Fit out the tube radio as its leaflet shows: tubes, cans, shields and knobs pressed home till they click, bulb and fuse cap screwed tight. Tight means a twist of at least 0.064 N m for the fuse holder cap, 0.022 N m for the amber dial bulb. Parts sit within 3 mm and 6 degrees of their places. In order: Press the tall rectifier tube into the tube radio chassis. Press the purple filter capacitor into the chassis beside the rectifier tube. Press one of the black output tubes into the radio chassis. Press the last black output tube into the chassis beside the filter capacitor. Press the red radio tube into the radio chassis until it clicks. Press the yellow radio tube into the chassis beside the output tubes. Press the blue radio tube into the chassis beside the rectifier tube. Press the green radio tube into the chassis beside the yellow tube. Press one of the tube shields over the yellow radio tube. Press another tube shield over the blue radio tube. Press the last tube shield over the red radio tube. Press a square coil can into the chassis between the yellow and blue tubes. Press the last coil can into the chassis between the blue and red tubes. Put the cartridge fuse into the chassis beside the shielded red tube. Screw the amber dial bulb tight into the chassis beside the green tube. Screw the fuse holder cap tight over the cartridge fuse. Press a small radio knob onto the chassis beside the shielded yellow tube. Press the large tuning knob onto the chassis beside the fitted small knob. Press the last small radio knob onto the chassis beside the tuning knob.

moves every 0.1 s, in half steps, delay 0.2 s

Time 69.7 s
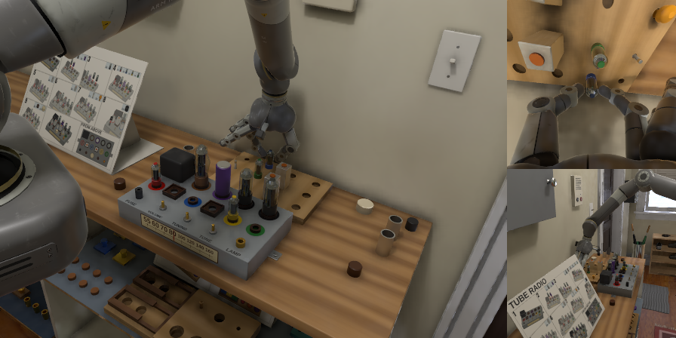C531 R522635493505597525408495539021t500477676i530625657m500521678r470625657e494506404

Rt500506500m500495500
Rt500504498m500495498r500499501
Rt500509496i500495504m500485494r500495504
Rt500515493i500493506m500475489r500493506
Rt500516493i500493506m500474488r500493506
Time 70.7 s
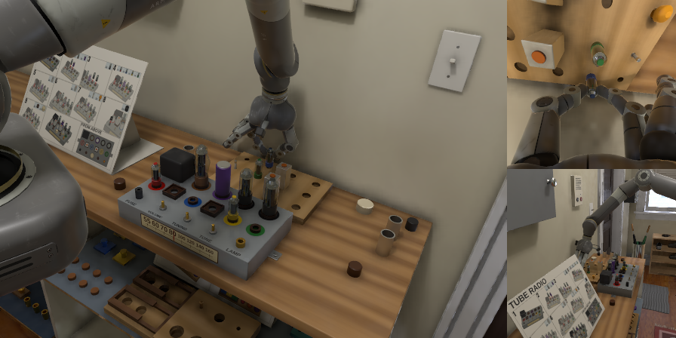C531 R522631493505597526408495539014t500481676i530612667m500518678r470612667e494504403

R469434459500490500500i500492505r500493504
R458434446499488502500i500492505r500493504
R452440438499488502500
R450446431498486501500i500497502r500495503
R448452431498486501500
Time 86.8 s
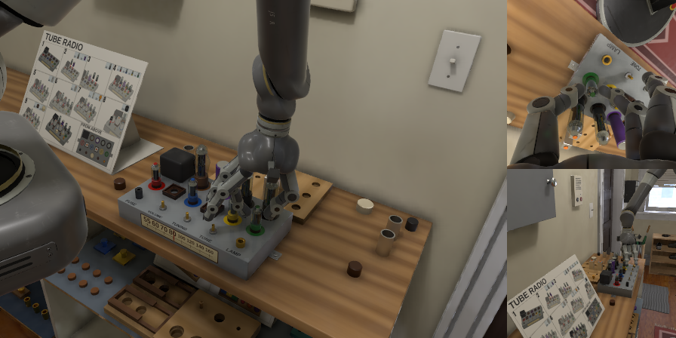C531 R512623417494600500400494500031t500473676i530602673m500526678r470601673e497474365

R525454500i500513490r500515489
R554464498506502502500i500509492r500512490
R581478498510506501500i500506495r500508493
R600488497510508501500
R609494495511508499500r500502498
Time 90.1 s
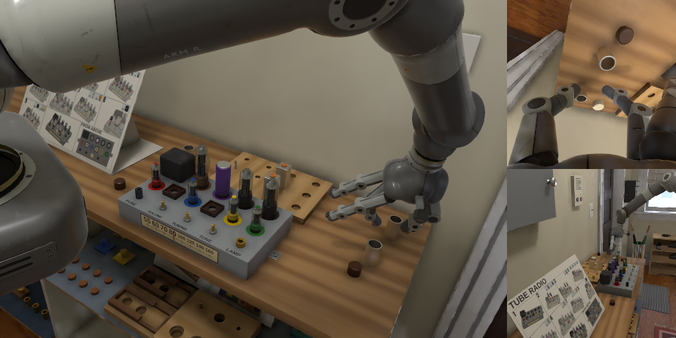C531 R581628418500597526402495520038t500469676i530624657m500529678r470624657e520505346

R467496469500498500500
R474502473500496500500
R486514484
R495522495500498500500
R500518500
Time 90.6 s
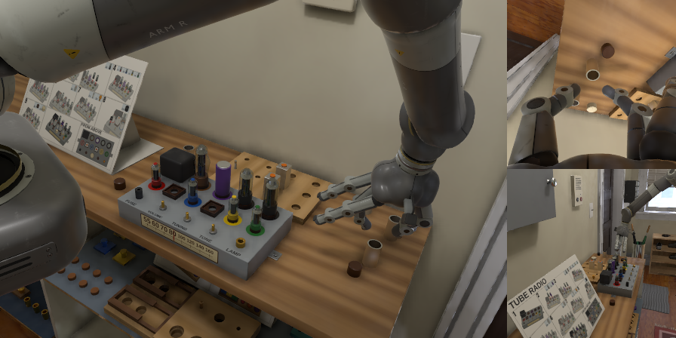C531 R573626410501597526402495520039t500468676i530624657m500530678r470624657e517498340

R502508501
hold
hold
hold
R498512501
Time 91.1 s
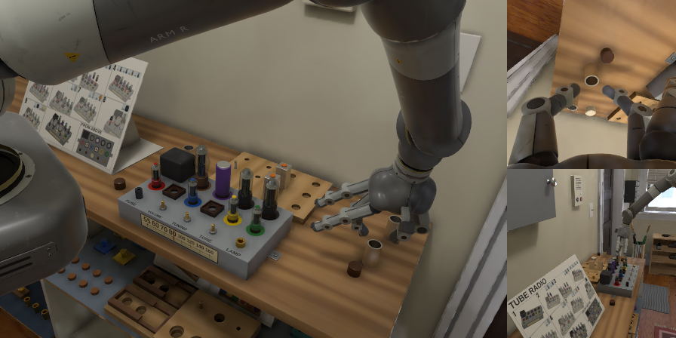C531 R573629410500597526402495519039t500468676i530624657m500530678r470624657e518500340

R498524501
R499532502
R502532501
R500528500
R498524499
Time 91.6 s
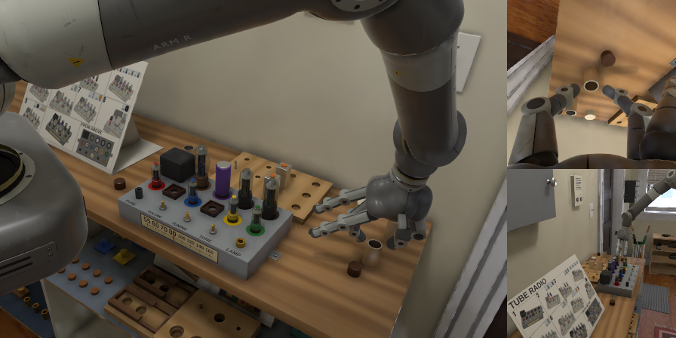C531 R573634410500597526402495519039t500468676i530624657m500530678r470624657e519504341

R499516502
hold
R500502500
hold
Rt500504500m500495500
Rt500505500
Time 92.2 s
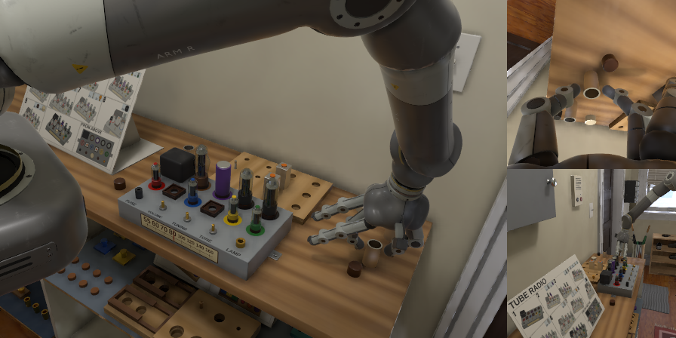C531 R573638410500597526402495519039t500468676i530624657m500530678r470624657e520506341

Rm500495500
Rt500505500m500494500
Rt500504500m500495500
Rt500504500m500494500
Rt500504499m500492497r500500501
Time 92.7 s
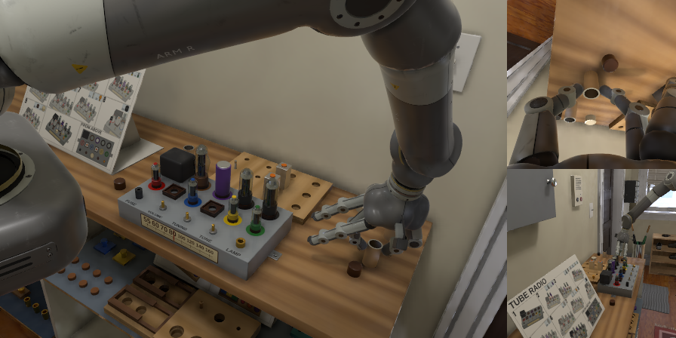C531 R573638410500597526402495519027t500473676i530624657m500524679r470624657e520506341

Rt500514495i500495504m500476490r500496504
Rt500524489i500493506m500462480r500493506
Rt500528487i500493506m500460478r500493506
R500498500t500528488i500492506m500460479r500492506
R500486500i500492506r500492506
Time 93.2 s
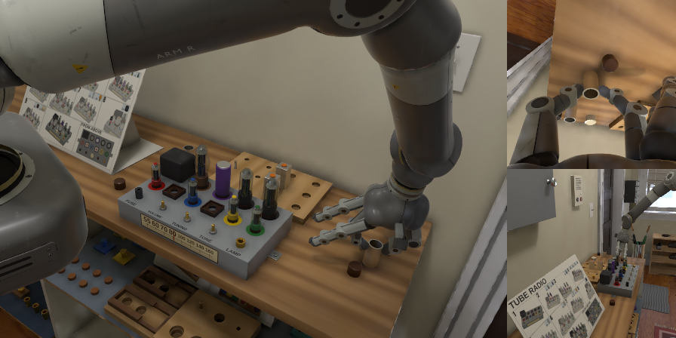C531 R573638410500597526402495519022t500475675i530619662m500521677r470619662e520506341

R496468501i500492506r500492506
R480450499i500492505r500492505
R459440498498500501500t500526489i500492505r500492505
R441436497498498501500i500493504r500492505
R428438500498496501500i500493504r500492505
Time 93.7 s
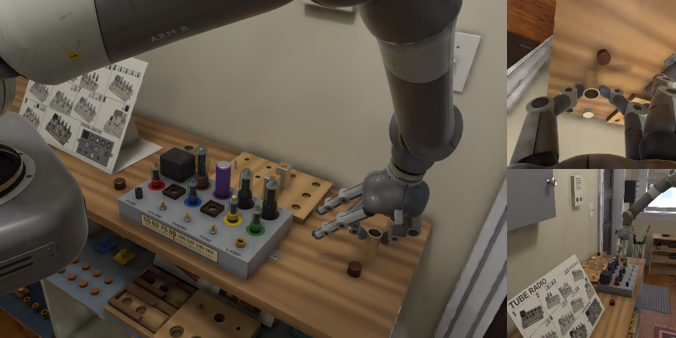C531 R568627410500597526402495520022t500476675i530607671m500521677r470607670e516496340

R419442502498494501500i500494503r500493504
R412446504497492503500
R409454507497488503500i500496502
R408462513499486502500
R406468519501486502500i500496501r500498501
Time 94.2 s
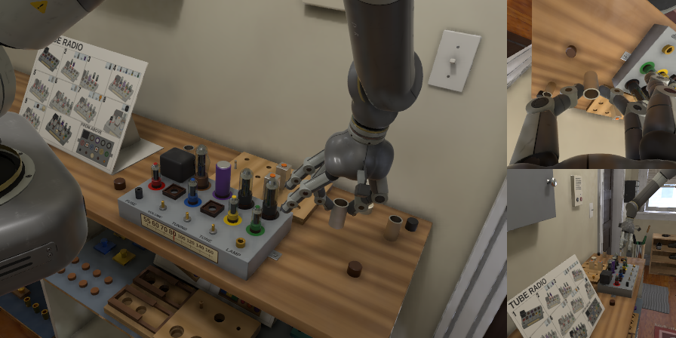C531 R545611411499597524401495513022t500476675i530599675m500521677r470599675e503476339

R405474525501484502500
R404478529502482501500
R403482531502482501500
R406488529501484502500
R409496530501486502500
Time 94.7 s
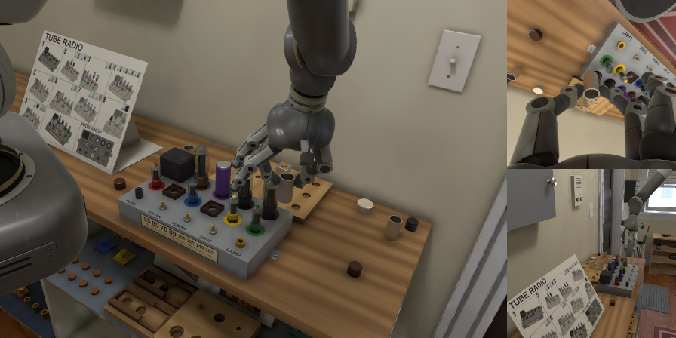C531 R519603417495597525400496498022t500476675i530595676m500521677r470597676e492465341

R423508527501488502500
R440520524502492501500
R465528514502494501500
R486530505
R498522499
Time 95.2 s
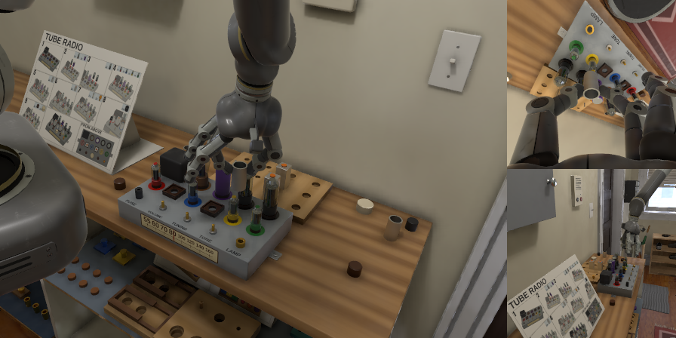C531 R500606424492597525401495488022t500476675i530595676m500521677r470597676e489463348

R500510500
hold
R500502500
hold
hold
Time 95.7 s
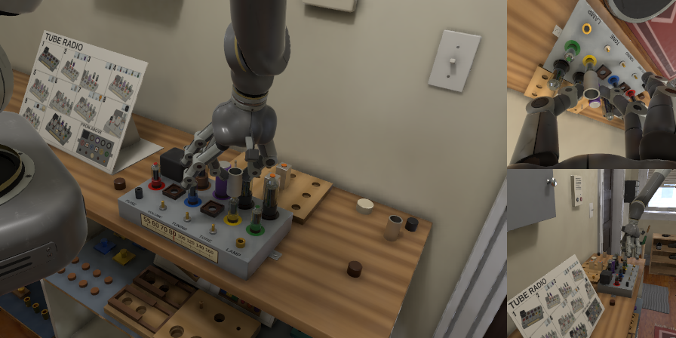C531 R500608424492596525401495488022t500476675i530595676m500521677r470597676e491464349

hold
R500508500
R500514500
R500514500
R500510500
R500508500
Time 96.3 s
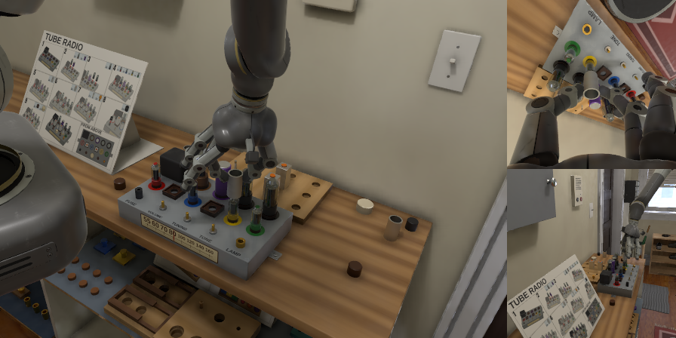C531 R500610424492596525401495488022t500476675i530595676m500521677r470597676e492465350

R500512500
R500532500
R500550500
R499550502
R500538500
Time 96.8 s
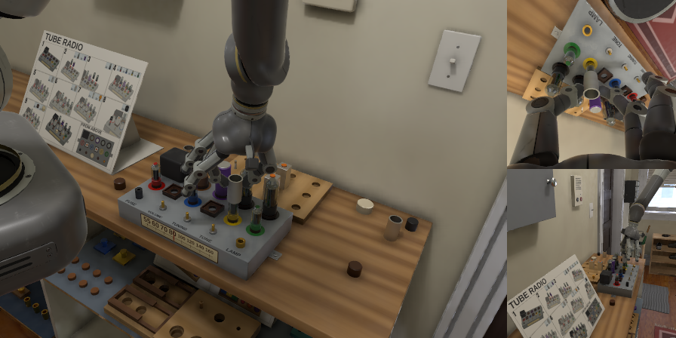C531 R500615424492596525401495488022t500476675i530595676m500521677r470597676e495469353

R499526498
R498518499
R500514500
R500512500
R500512500
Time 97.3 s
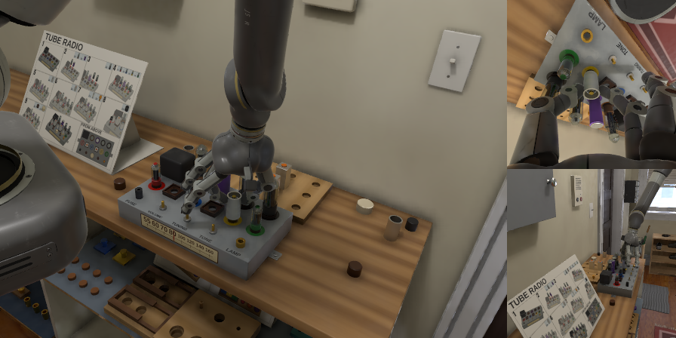C531 R500623424492596525401495488022t500476675i530595676m500521677r470597676e498473358

R500512500
R500508500
R500504500
hold
hold
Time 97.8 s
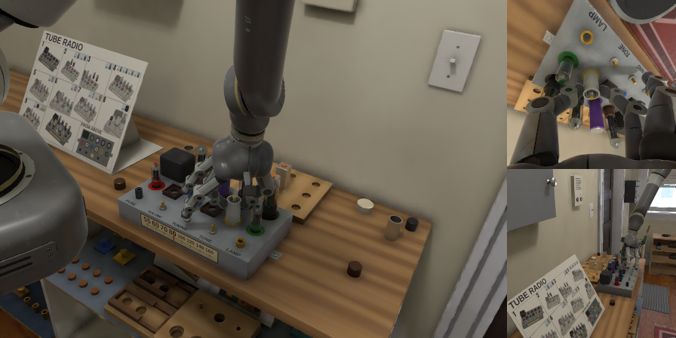C531 R500625424492596525401495488022t500476675i530595676m500521677r470597676e498474359

R500510500
R500516500
R500520500
R499524502
hold
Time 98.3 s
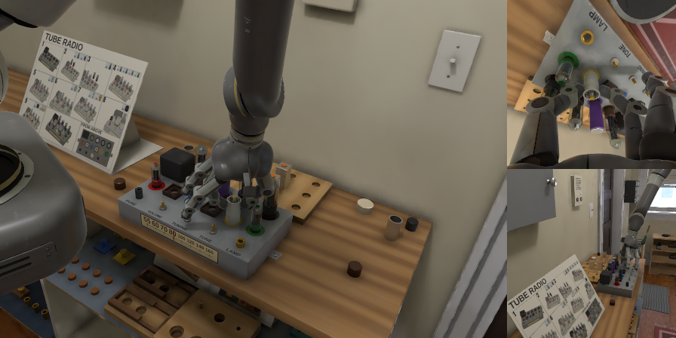C531 R500626424492596526401495488022t500476675i530595676m500522677r470597676e499474360

hold
R500510500
R501502498
R501496498
R501492498
R501492498
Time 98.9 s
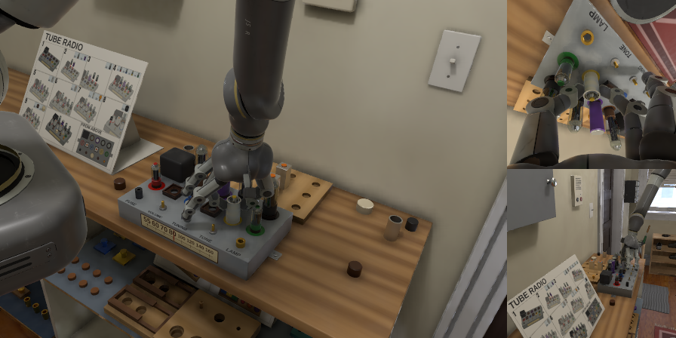C531 R500626424492596525401495488022t500476675i530595676m500521678r470597676e499474360

R501492498501500498500
hold
hold
R501498498t500521492m500468485
R500502500t500507498m500489496
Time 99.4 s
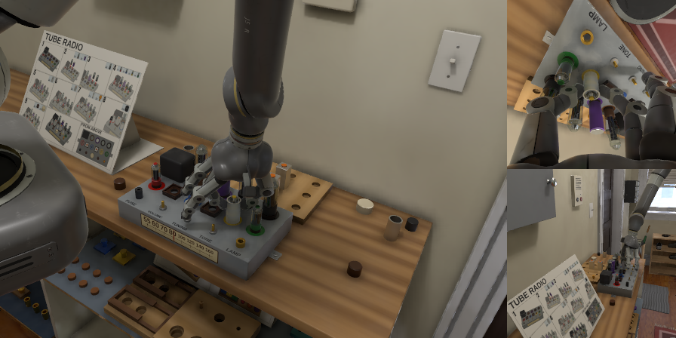C531 R500626424492596525401495488022t500475675i530595676m500521678r470597676e498474360

Rt500499500m500501500
Rt500498500m500502500
Rt500497500m500503500
R500500500t500496500m500503500
R500486500t500493500i500513493m500507500r500513492
R501468498t500495500i500520489m500505500r500520487
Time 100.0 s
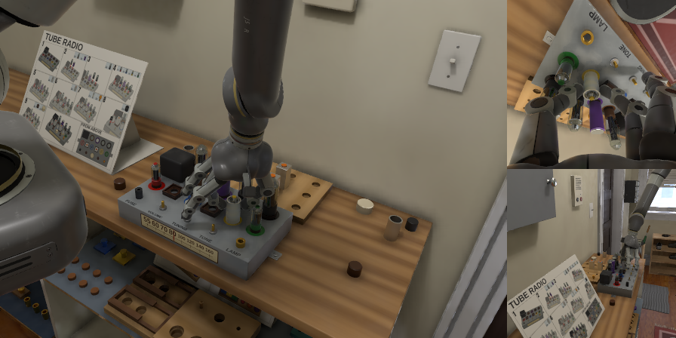C531 R500626424492596525401495488029t500473676i530595676m500525678r470597676e498474360

R511454490500504500500t500497500i500518490r500520487e476466459
R525450484498506501500i500517488r500515489
R553456481498508501500i500511491r500510492
R582466480498510501500i500509493
R599478486496510501500r500504497
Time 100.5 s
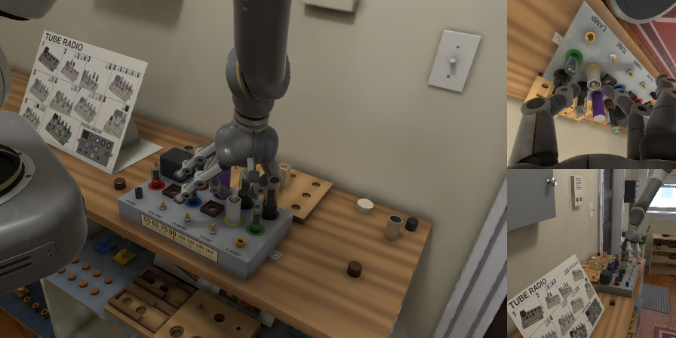C531 R504615422493597525400495491039t500468676i530617663m500530678r470619662e494467350

R604488496496510501500i500503498r500502498
R606496505496510499500
R605504511496510499500
R604508515496510499500
R605512519494510498500
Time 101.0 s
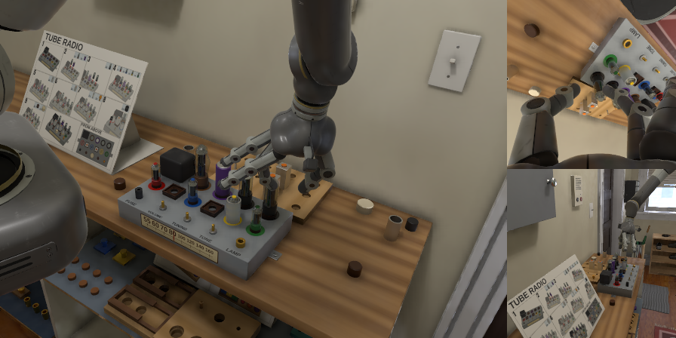C531 R532610420495597522400495501039t500468676i530625657m500530678r470624657e502475345

R604516523494508498500
R603518525496508499500
R604522523496510499500
R602526522496510499500
R599530526496512499500
